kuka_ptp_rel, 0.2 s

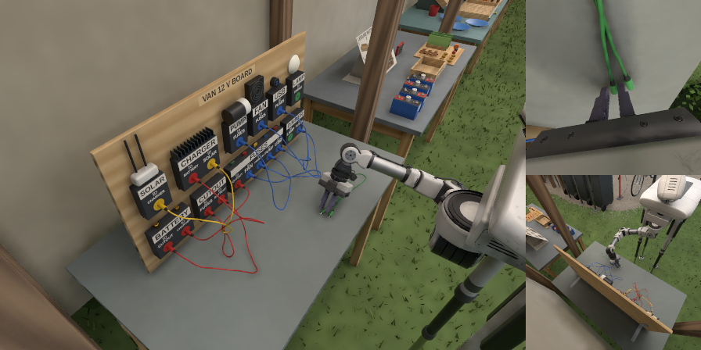R joints 89 64 -84 112 94 -91 -62, 637 -133 22, 5 49 -87, -99 11 1, 17. Torso joints 664. Base. Camera 328 646 946, 45 -58 -68, -80 -60 -1

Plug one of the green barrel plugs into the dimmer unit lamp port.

PTP_REL {A1 -0.09, A2 -0.37, A3 -0.38, A4 -0.38, A5 -0.43, A6 0.15, A7 -0.30}
GRIP(0.3)
